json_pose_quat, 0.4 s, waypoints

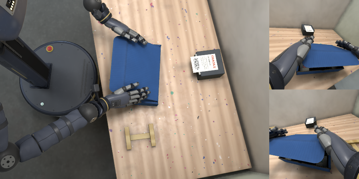R 484 -185 137, 9 75 -66, 100 -9 2, 30, tips 56 104 74, 27 144 97, 5 153 102, -18 144 98, -40 122 86. L 463 -37 157, 9 -76 -64, -99 -16 5, 29, tips 55 -104 74, 26 -143 97, 4 -153 102, -18 -145 97, -39 -122 87. Base. Camera 535 -454 1266, -1 21 -98, 100 6 1
{"right": {"position": [0.484, -0.185, 0.137], "rotation": [0.271, -0.669, -0.617, -0.314], "gripper": 0.030, "thumb": [0.056, 0.104, 0.074], "index": [0.027, 0.144, 0.097], "middle": [0.005, 0.153, 0.102], "ring": [-0.018, 0.144, 0.098], "little": [-0.040, 0.122, 0.086]}, "left": {"position": [0.463, -0.037, 0.157], "rotation": [0.294, 0.697, -0.578, 0.307], "gripper": 0.029, "thumb": [0.055, -0.104, 0.074], "index": [0.026, -0.143, 0.097], "middle": [0.004, -0.153, 0.102], "ring": [-0.018, -0.145, 0.097], "little": [-0.039, -0.122, 0.087]}, "base": [0.000, 0.000, 0.000]}

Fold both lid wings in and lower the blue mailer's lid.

{"right": {"position": [0.492, -0.187, 0.119], "rotation": [0.210, -0.623, -0.708, -0.257], "index": [0.027, 0.144, 0.096], "middle": [0.004, 0.153, 0.102], "ring": [-0.017, 0.145, 0.097], "little": [-0.041, 0.125, 0.083]}, "left": {"position": [0.435, -0.037, 0.173], "rotation": [0.265, 0.691, -0.618, 0.266], "ring": [-0.017, -0.145, 0.098], "little": [-0.041, -0.125, 0.084]}}
